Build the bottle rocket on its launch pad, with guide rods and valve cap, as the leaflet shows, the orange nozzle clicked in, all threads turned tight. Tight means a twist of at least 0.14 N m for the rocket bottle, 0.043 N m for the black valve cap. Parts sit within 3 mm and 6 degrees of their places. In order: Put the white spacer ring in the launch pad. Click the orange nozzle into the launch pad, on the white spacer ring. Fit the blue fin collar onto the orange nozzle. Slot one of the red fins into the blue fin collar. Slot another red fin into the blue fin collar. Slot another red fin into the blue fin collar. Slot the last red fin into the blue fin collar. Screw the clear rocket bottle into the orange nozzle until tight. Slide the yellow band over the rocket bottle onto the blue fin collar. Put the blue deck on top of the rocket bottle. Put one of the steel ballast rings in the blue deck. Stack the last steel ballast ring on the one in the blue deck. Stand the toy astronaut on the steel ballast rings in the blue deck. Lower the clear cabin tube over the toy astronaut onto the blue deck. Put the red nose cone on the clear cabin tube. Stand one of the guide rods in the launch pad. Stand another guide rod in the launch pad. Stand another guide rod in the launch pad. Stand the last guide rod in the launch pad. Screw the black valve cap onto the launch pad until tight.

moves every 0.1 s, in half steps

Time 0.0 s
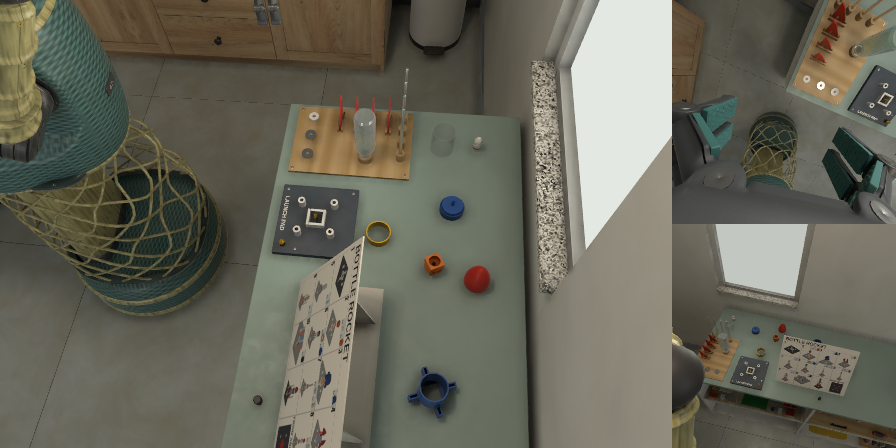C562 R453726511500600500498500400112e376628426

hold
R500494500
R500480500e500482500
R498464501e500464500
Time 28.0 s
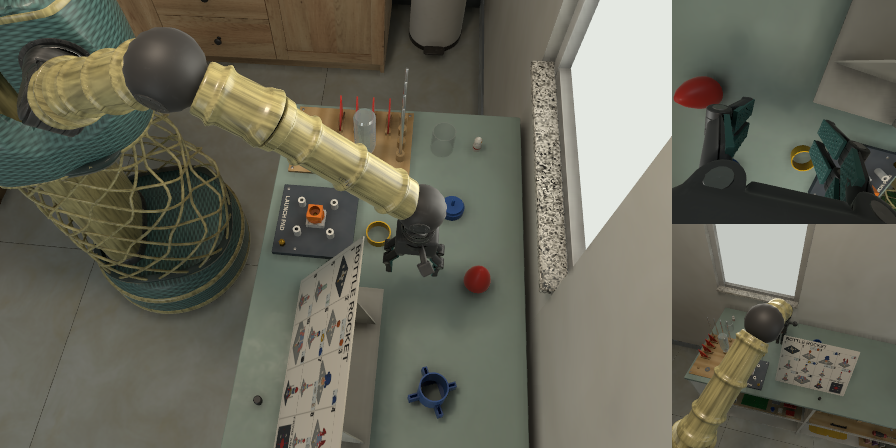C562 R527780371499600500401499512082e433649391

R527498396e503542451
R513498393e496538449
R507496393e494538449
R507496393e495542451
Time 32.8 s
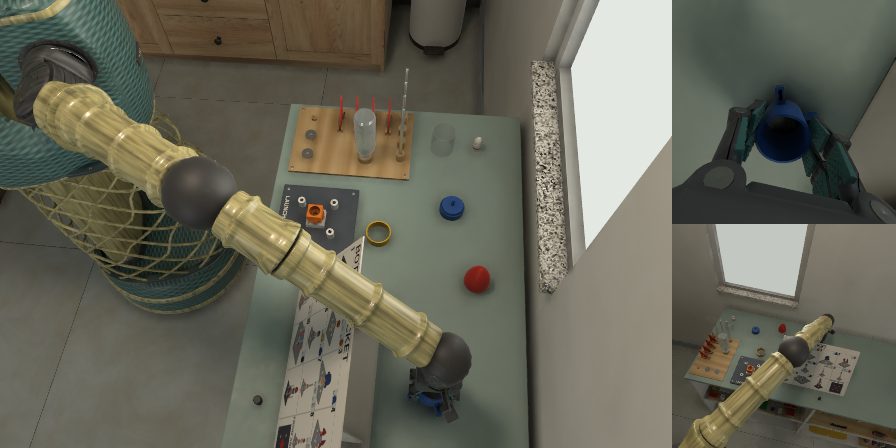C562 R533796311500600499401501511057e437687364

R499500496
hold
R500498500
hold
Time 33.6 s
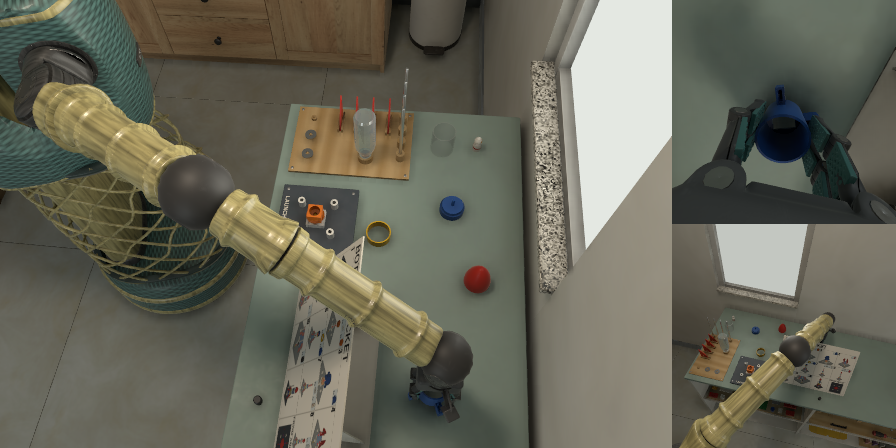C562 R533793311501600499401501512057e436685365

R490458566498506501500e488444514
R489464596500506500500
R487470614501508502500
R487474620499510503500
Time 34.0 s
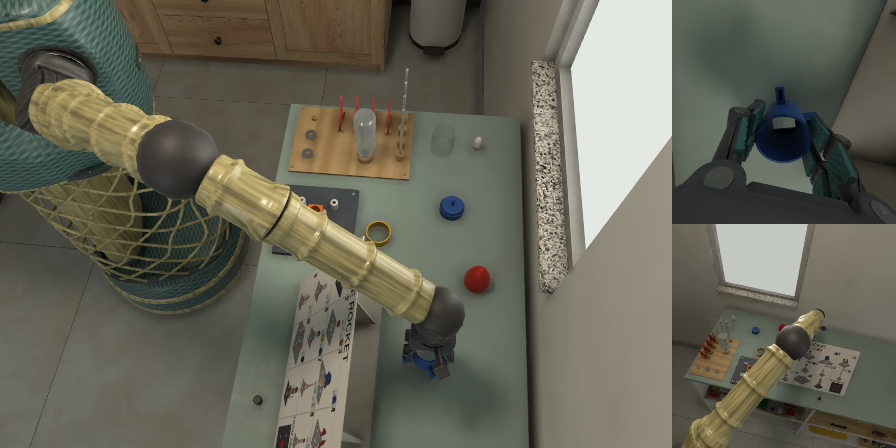C562 R531786331501600499402501518057e433668372

R487476622501510502500
R488476618500508500500e500466534
R487478614500508500500e500470532
R487482609503510501500e504472537
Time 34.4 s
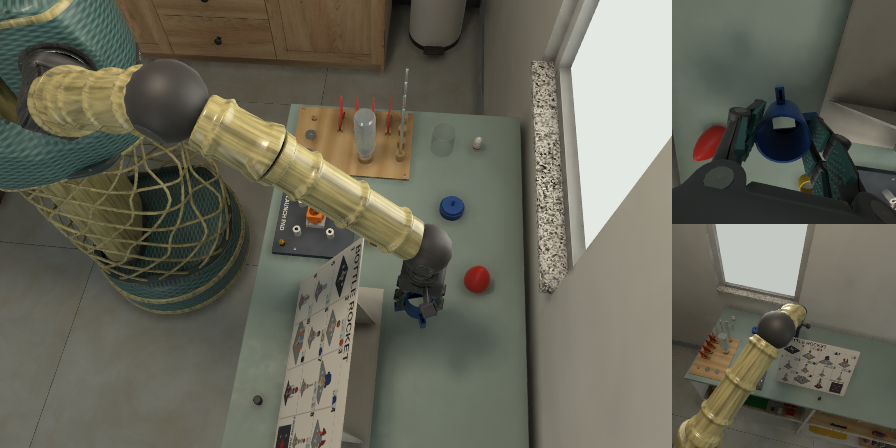C562 R528781357501600498403502525057e432654385

R490486604503510501500e505472541
R490490598503508501500e504470545
R489492594503510501500e501464554
R486486599503510501500e498462559
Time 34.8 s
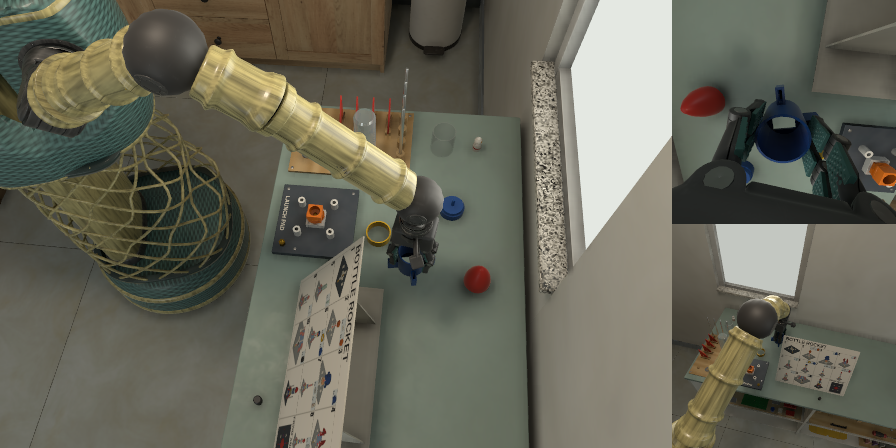C562 R526778379501600499405501532057e433645396

R482476611500508500500e494458565
R467474612500508500500e487454563
R454474603500510500500e478452560
R434478583501510502500e466448549
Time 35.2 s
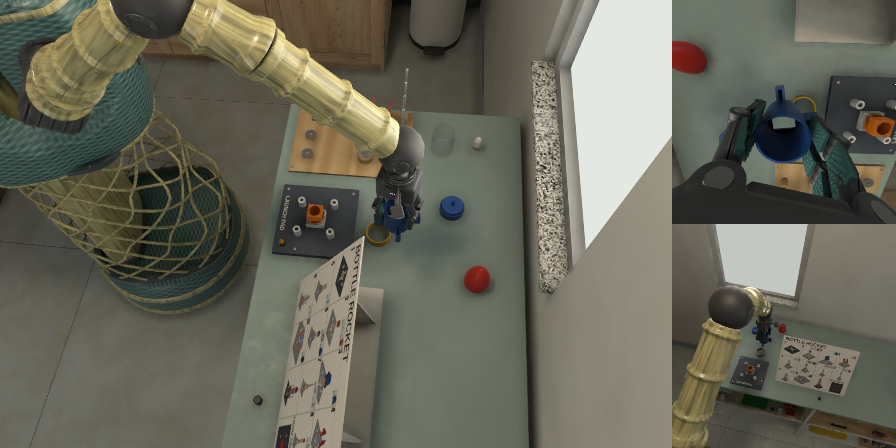C562 R517773403501600498408502538057e430635411

R417482563503510501500
R406482547503508501500
R396482536501506502500
R390484523500506500500
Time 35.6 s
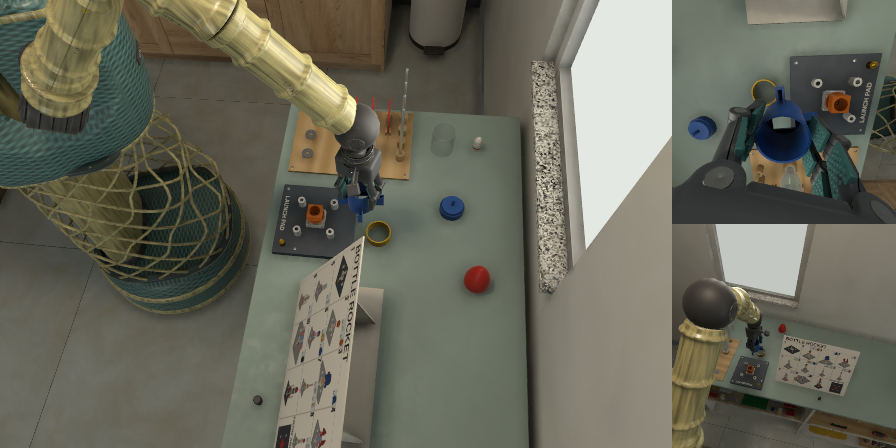C562 R496770412501600499410502544057e419623419

R389486515501506502500e434452509
R394490511501506502500e438460503
R404498510501506502500
R435518508
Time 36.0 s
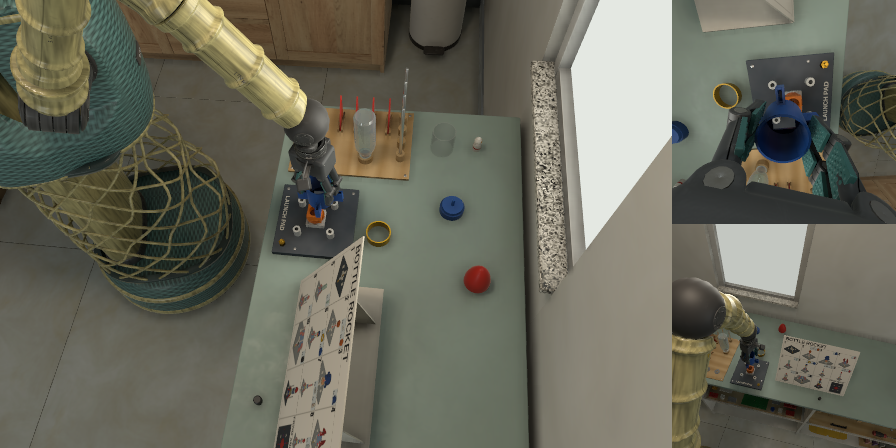C562 R475769414502600499412502548057e405613422

R468538504
R491546499
R499538498
R498524501
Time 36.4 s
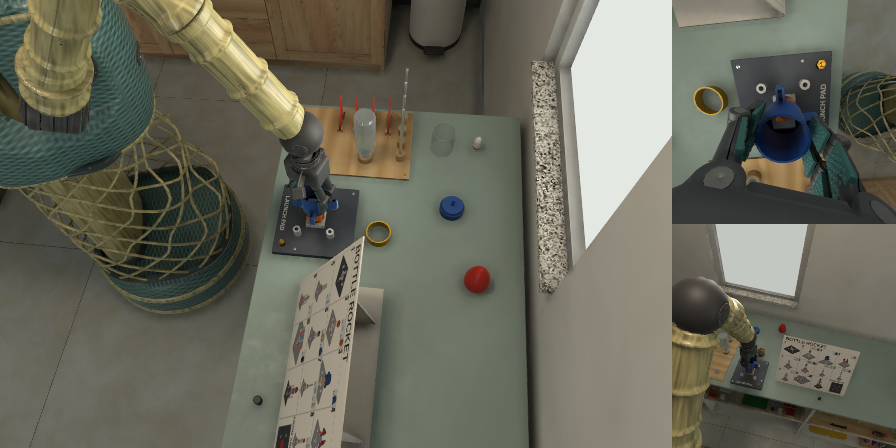C562 R473778414501600499412501548057e410616422

R499512503
hold
hold
R500498500500502500500
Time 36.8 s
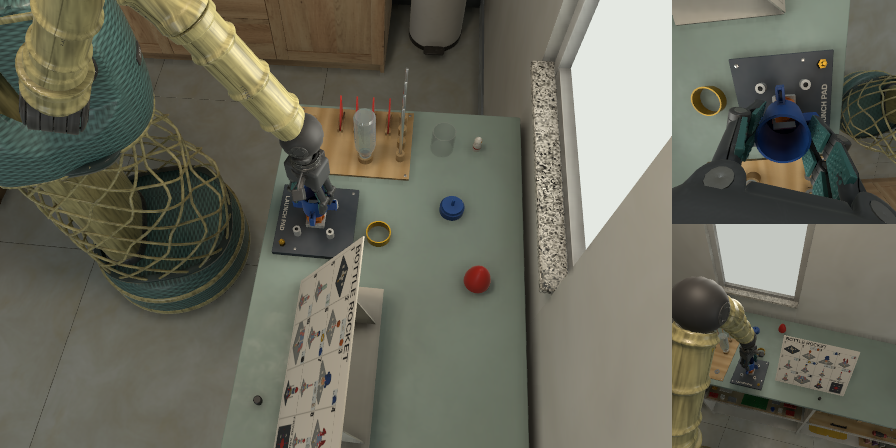C562 R472779414501600499412501548057e412617422

hold
hold
hold
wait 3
R501498502
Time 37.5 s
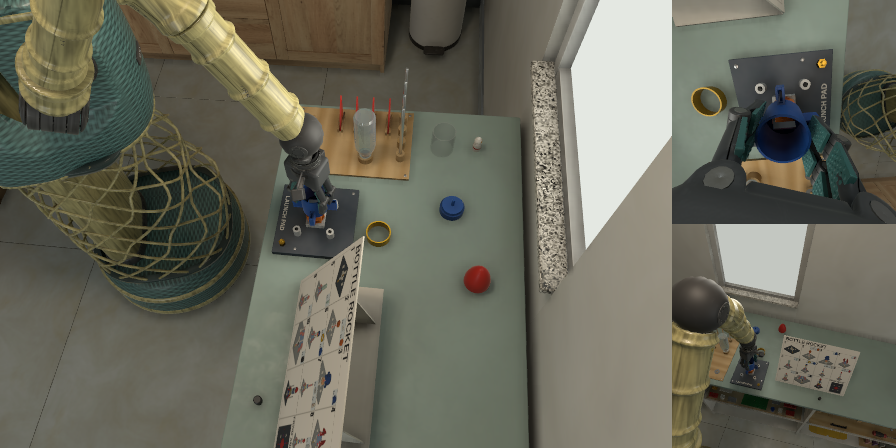C562 R473779415501600499413501549057e412617422

hold
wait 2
R497500499
R495500497500498500500
R494502496
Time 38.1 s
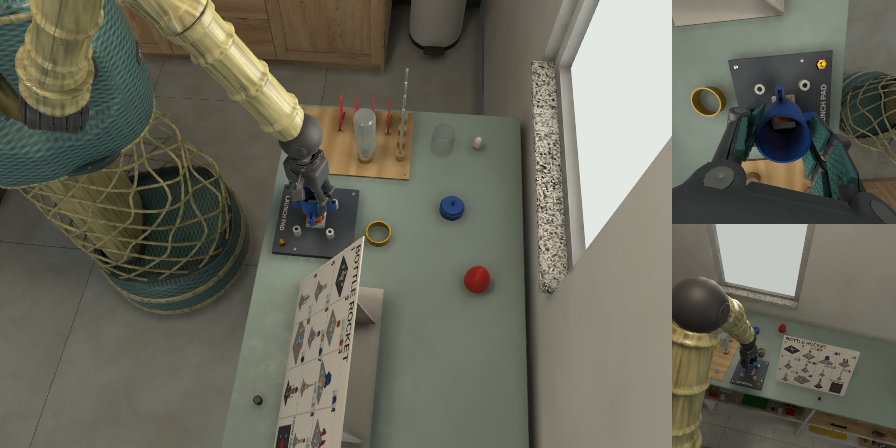C562 R472779414501600499412501548057e411617421

R496502495
R497502497
hold
R500502500
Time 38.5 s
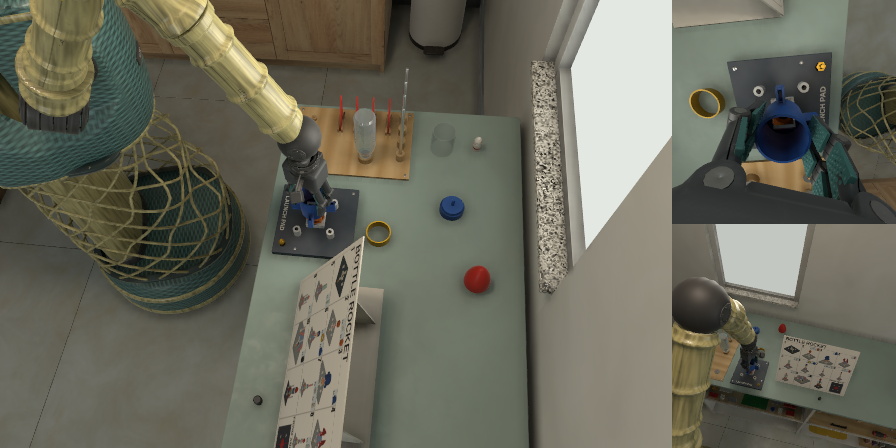C562 R472779413501600499412501548057e411617421

R500506500
R500510500
R498510501
R499508503
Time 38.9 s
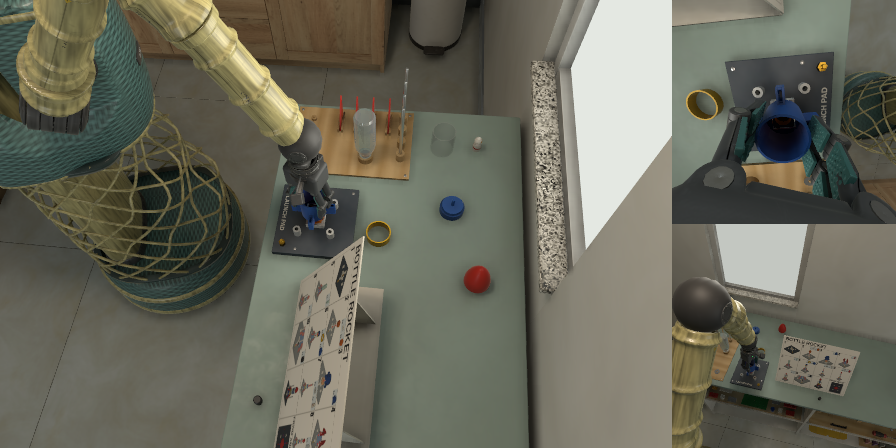C562 R471782413501600499412501548057e413618421

R499508503
R500510500
R500514500500500500500e509510489
R500500500500500500500e500500500
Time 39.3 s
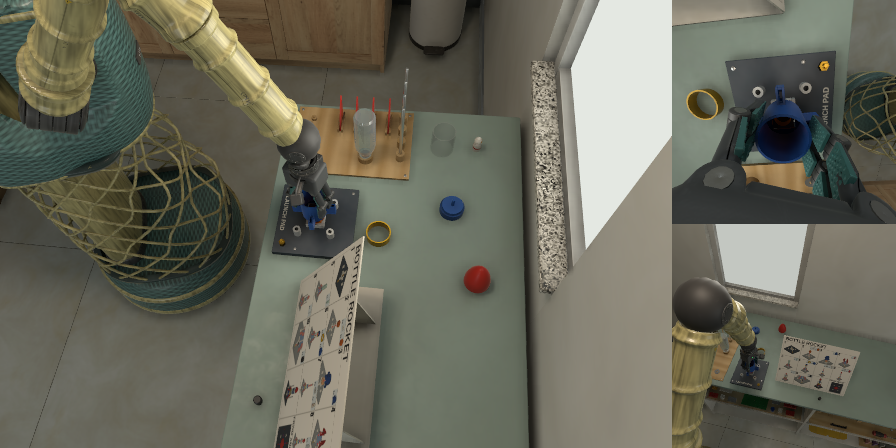C562 R472782414502600499412502548057e414619420

hold
hold
hold
hold
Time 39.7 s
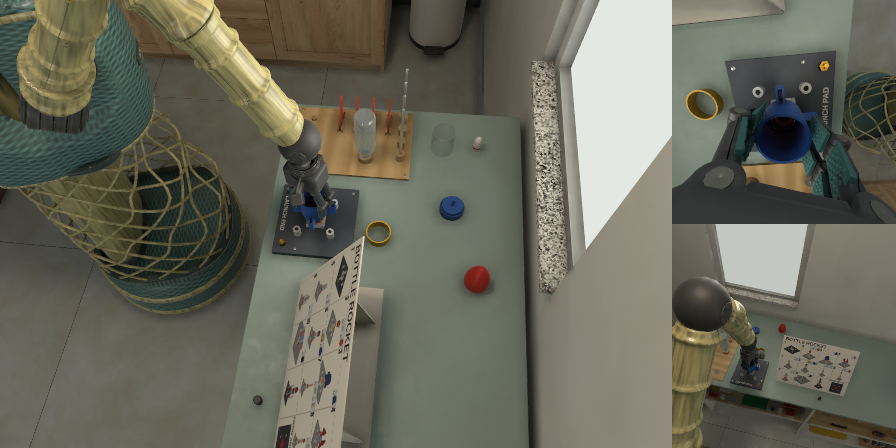C562 R472782413502600499412502548057e414619421

hold
hold
R498500501501500502500
R498500501501500504500
R500502500501500504500
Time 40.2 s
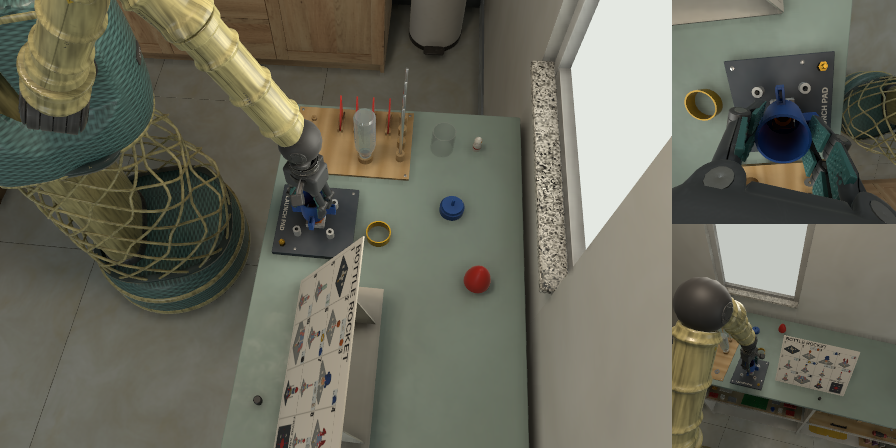C562 R472782413501600499412501548057e414619420

R500504500
R499506503
R499506503
R498506501
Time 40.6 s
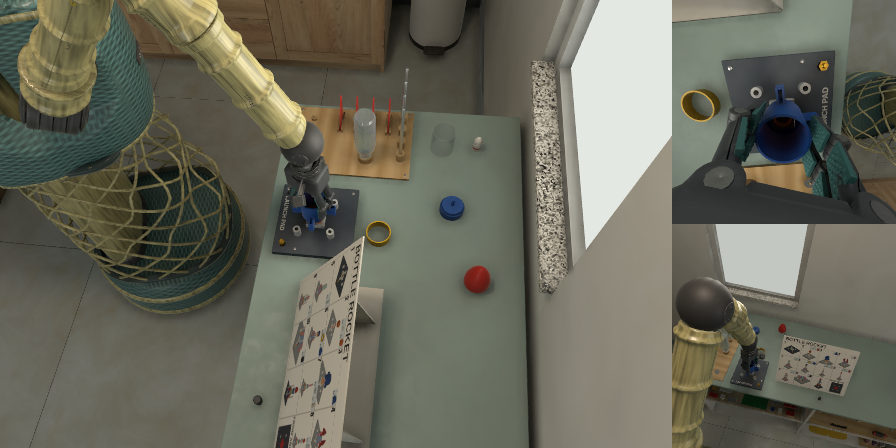C562 R472783413500600500412500548057e415620420

R500506500
R500504500
R500504500
R498506501
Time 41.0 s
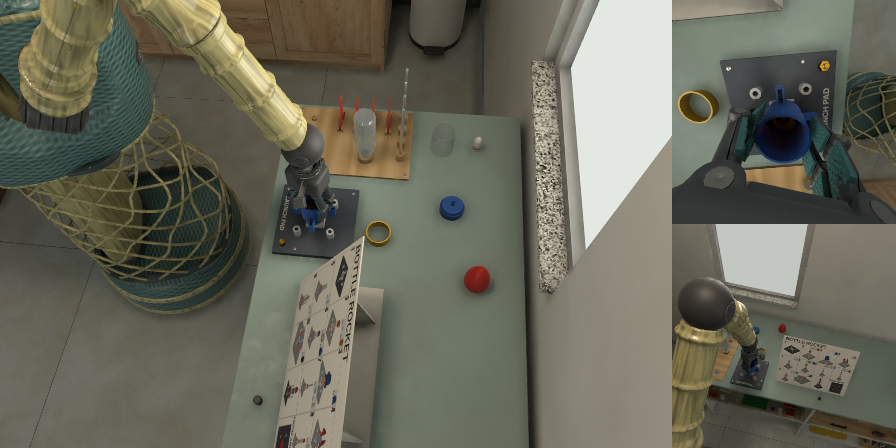C562 R472785413499600500412500548057e416621420

R498506501
R500506500
R501506502
R501506502
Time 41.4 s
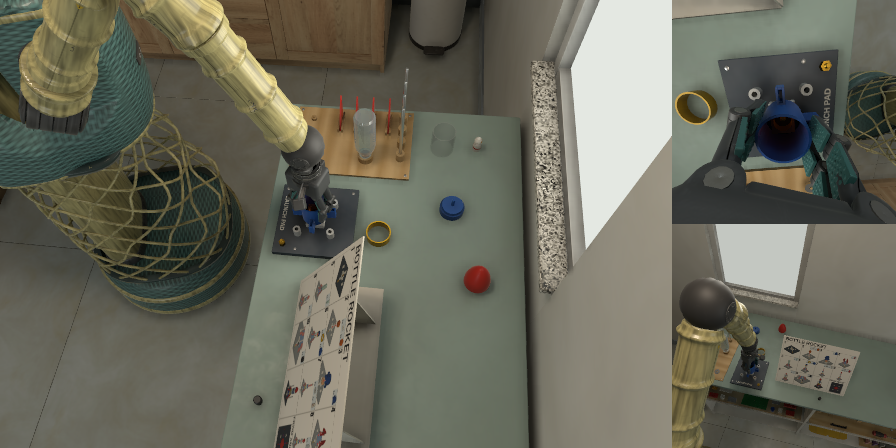C562 R472786413499600500412500548057e418621420

R498504501
R498502501
hold
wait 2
R501502502
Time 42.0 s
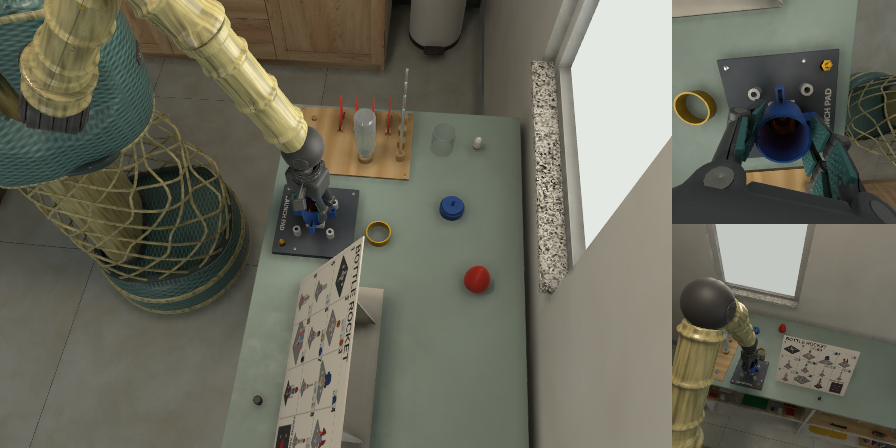C562 R472787413500600500412500548057e418622420

hold
R501502502500500500519
hold
hold
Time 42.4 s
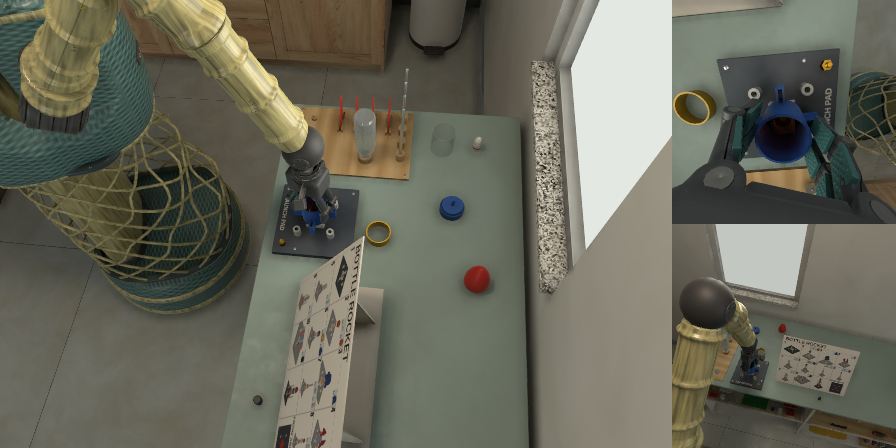C562 R472787414500600500412500548073e418622420

hold
R500496500
R500482500
R498466501
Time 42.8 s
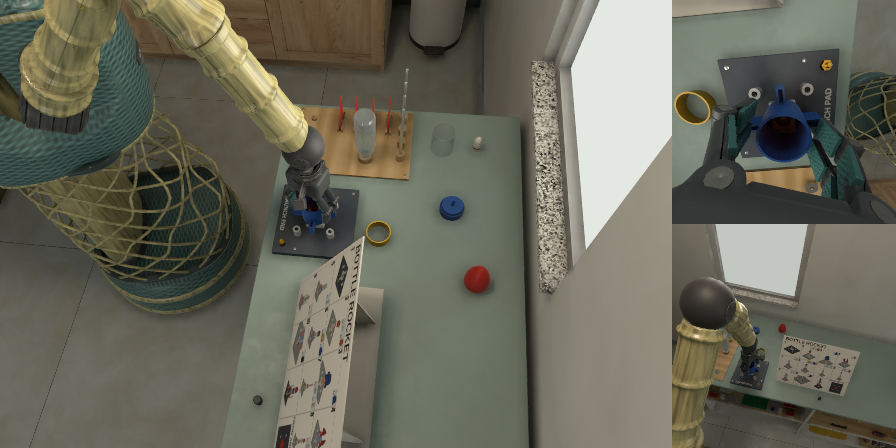C562 R472786413500600500412500548076e417621420

R497450505
R503442516500498500460
R510454545500492500460e473478526
R517474577500488500460e492488540
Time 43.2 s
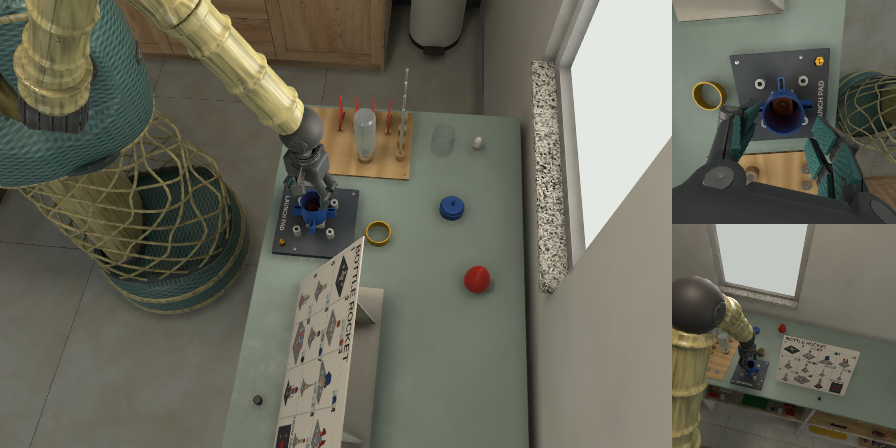C562 R473775418500600500411500545058e410615424

R521486596500486500468e505494553
R523490602500486500500e510498556
R521492603500486500500e511500553
R522492600500484500500
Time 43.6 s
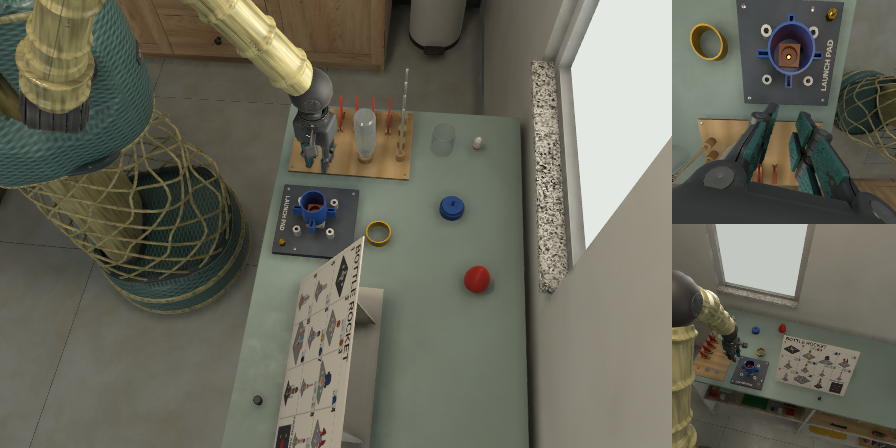C562 R477773440500600499407500536026e411614437

R523492602502484499500
R523492604502484499500
R523492602502484499500e509506547
R523492602502486499500e510508543
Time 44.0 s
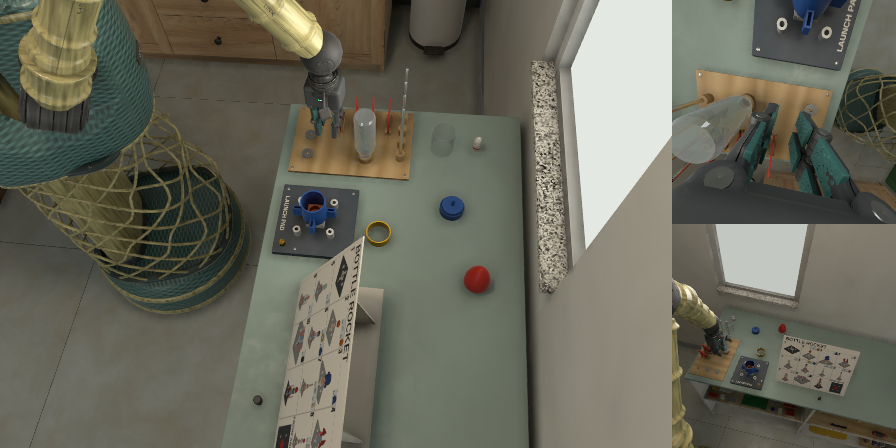C562 R482771462500600499403500524026e413615450

R523492602502486499500e510510545
R522494598502484499500e510512545
R518508582501486497500e517516539
R513522559502492499500
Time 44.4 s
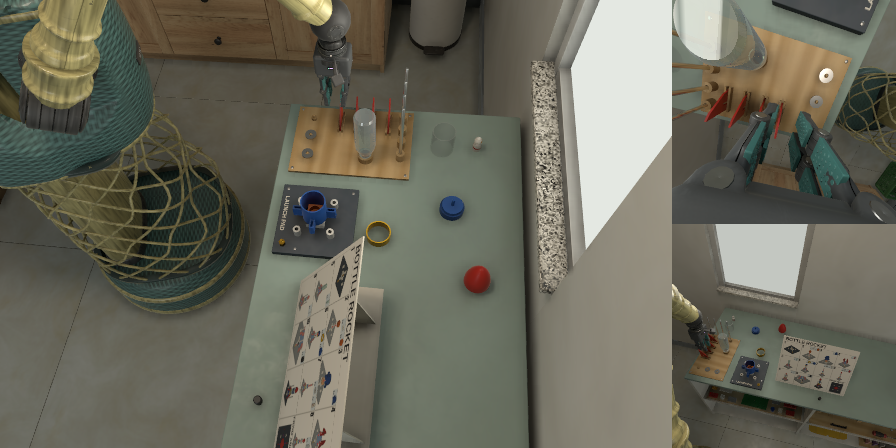C562 R487771483501600499401501513026e416618460

R506530530502496499500
R503530510
R501520502
R500510500500500500500
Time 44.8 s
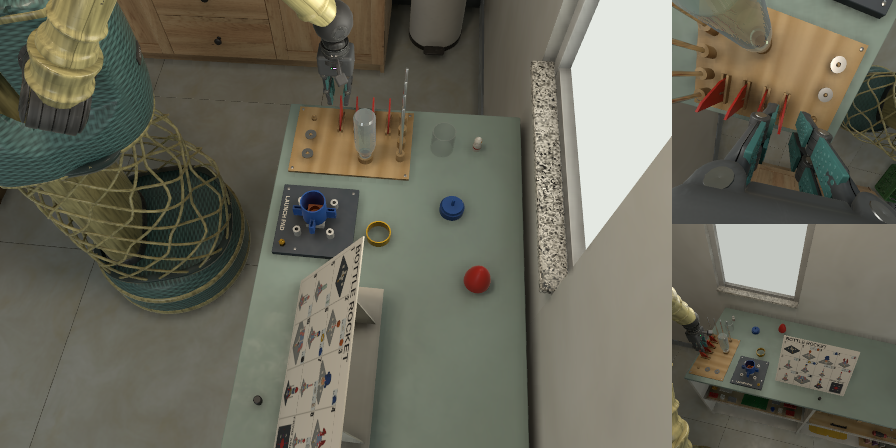C562 R488777487501600500401501511026e420622464

hold
hold
hold
R499514503
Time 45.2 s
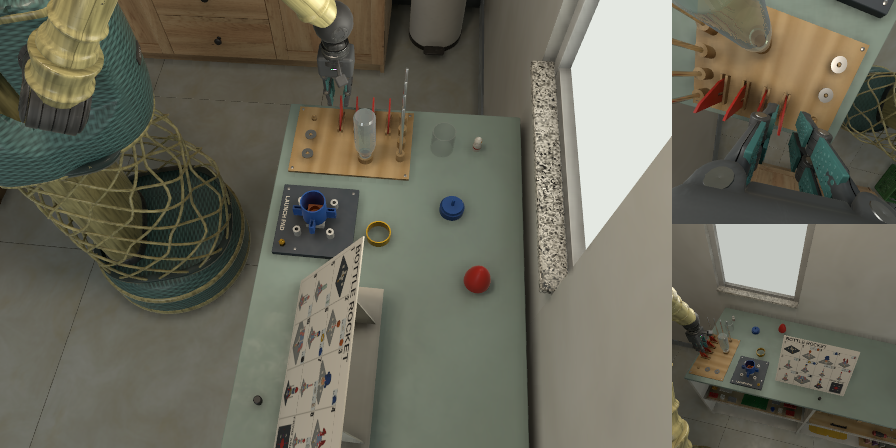C562 R488777487500600500401501511026e420622464

R497528505
R499538504
R501542502
R500542500
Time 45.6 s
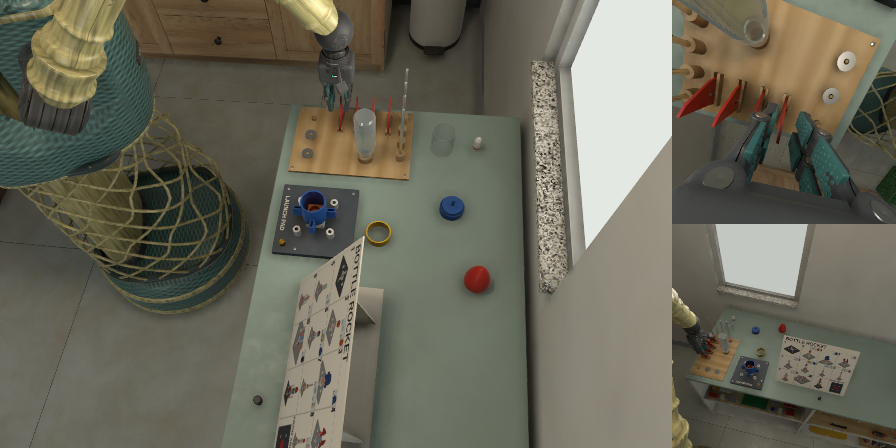C562 R487785488500600500401500511026e425626466

R500536500
R498524501
R498514501
R500506500
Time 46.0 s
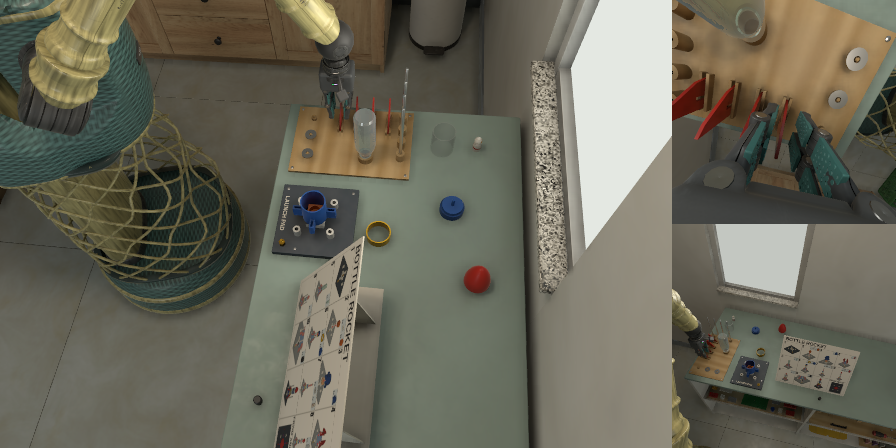C562 R487791488500600500401500511026e429630468

hold
R500500500
R498500501500500500474
hold
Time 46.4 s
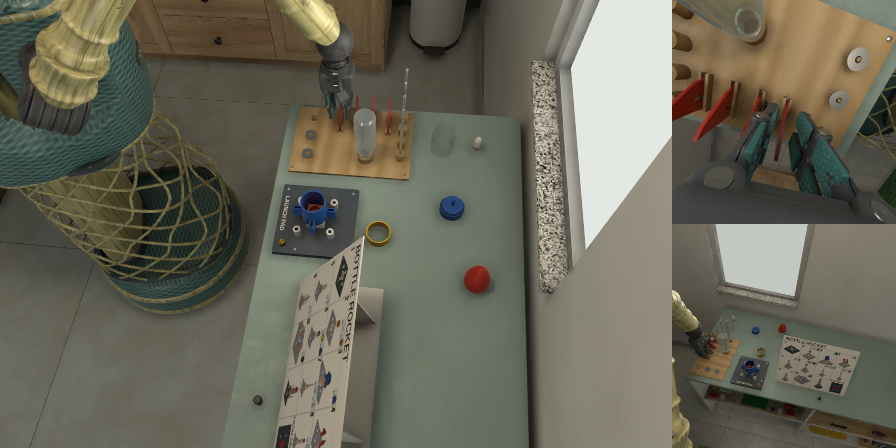C562 R487791488500600500401501511025e429630468

hold
hold
hold
hold
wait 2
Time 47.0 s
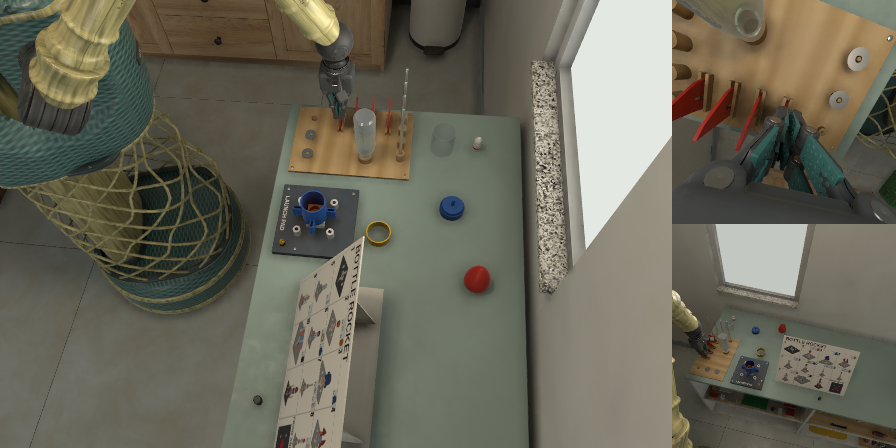C562 R487791488501600500401501512003e429630468

R500486500500500500500e492492490
R499470498e483482487
R498458494e476474485
R496454487e472472480
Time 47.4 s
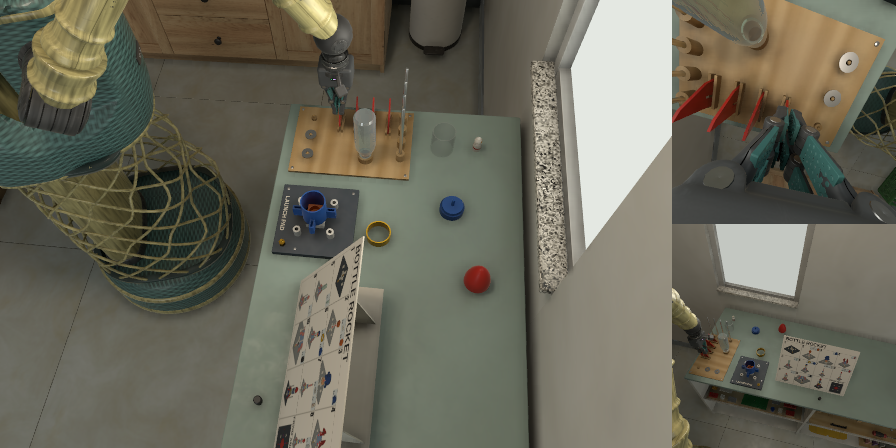C562 R487785487501600500401501512003e426626466

R492456463e471470463
R487460435e470468447
R483464415e470470434
R482466405
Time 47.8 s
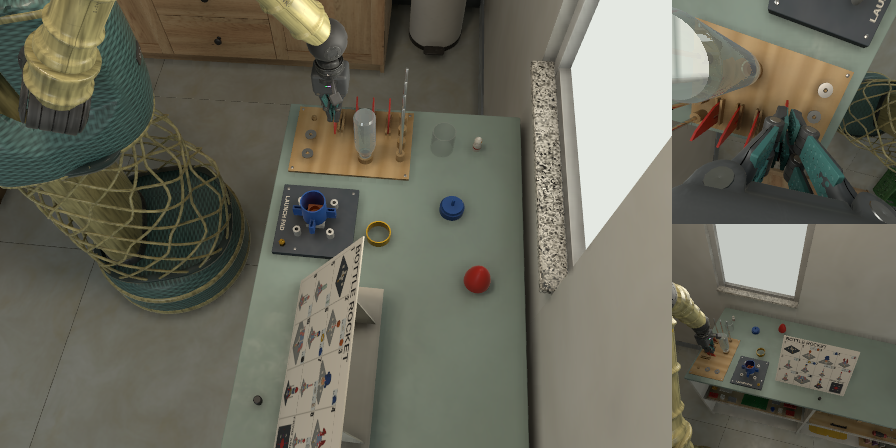C562 R484776472501600500401501512003e419620455

R481468403
R481468403
R480468401e462478430
R480468401
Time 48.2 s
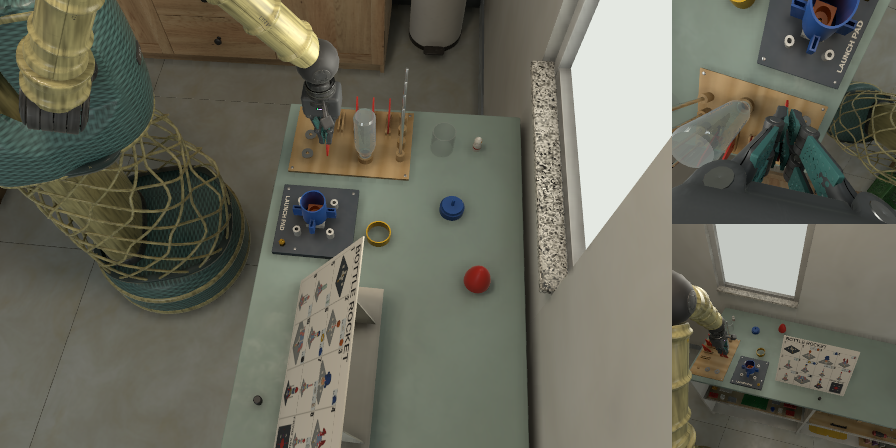C562 R480769450501600500401501512003e411614438

R482468401
R481468403
R481468403e456486436
R481468403
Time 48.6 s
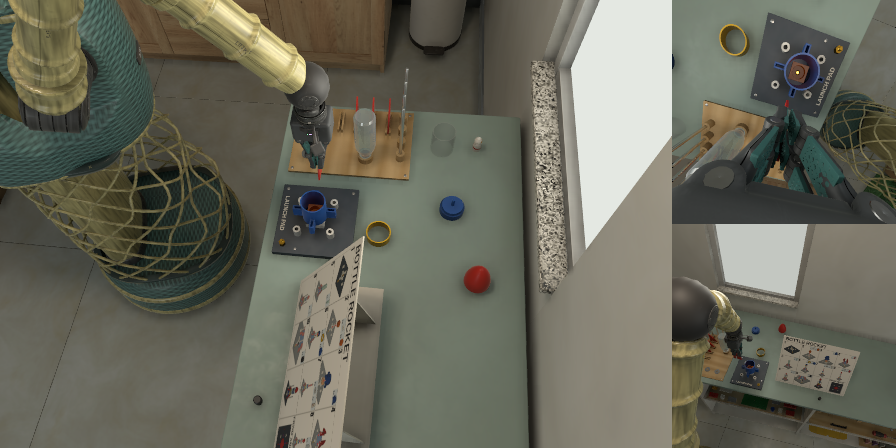C562 R476762428501600500401501512003e401611423

R482468401
R483470404
R483482409e464500442
R484500413e478508444
